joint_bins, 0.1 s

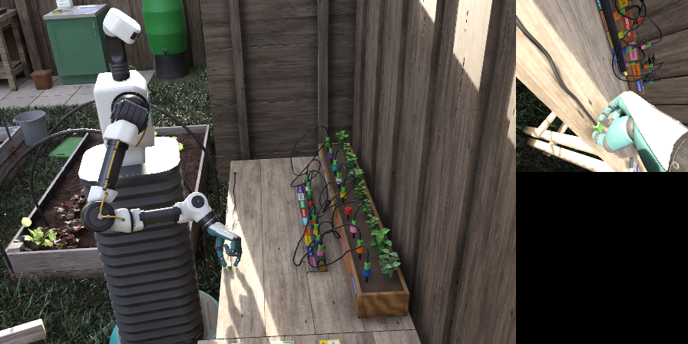R joints -35 33 120 -19 -63 30, 268 -441 14, -9 -52 -85, 99 -17 0, 10, tips 15 29 124, 15 65 125, 7 43 74, -10 41 66, -22 39 59. Torso joints 420. Base. Camera 169 -1809 1066, 13 87 -47, 98 -18 -6

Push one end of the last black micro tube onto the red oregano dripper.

128 128 128 128 128 128 9 128 128 128 128 128 128 128 128 128 128 128 128 128 128 128 128 128 128 128
